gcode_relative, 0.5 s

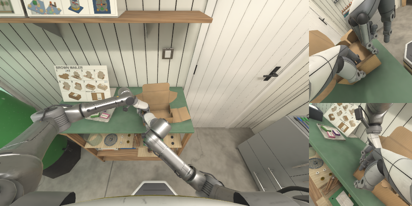R 501 60 68, 14 18 -97, 90 38 20, 22, tips 14 22 134, 17 73 135, 7 47 80, -11 43 72. L 595 83 39, 0 6 -100, -5 100 6, 3, tips 17 -39 134, 26 -59 135, 5 -59 134, -12 -58 132. Base. Head 0 48. Camera 134 1 695, 67 0 -74, 0 -100 0

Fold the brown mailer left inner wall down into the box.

T1 G91 G1 X-3.7 Y-7.8 Z28.9 A-0.1 B-0.3 C1.1 S33.2
T1 M100 (index) -0.4 4.5 -0.2
T2 G91 G1 X-0.1 Y0.1 Z-0.8 A0.0 B0.0 C0.0 S0.0
T2 M100 (index) 0.0 -0.8 0.9
